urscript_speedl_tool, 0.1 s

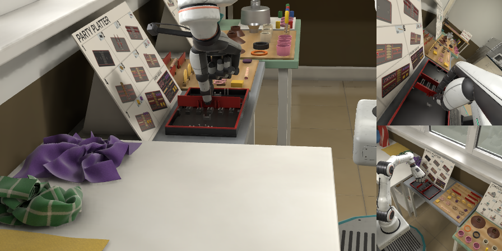R 34 471 1457, 2 100 8, 27 -8 96, 0, tips 22 55 176, 24 75 178, 9 64 89, -15 61 79, -31 59 72. Base. Camera 1266, -1 35 94, 100 4 0

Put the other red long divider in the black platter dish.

speedl(in_tool([-0.003, -0.002, 0.021, -0.03, 0.12, 0.04]), a=5)
rq_move(255)
set_thumb([0.000, 0.000, 0.000])
set_index([0.000, 0.000, 0.000])
set_middle([0.000, 0.000, 0.000])
set_ring([0.000, 0.000, 0.000])
set_little([0.000, 0.000, 0.000])
set_base([0.000, 0.000, 0.00])
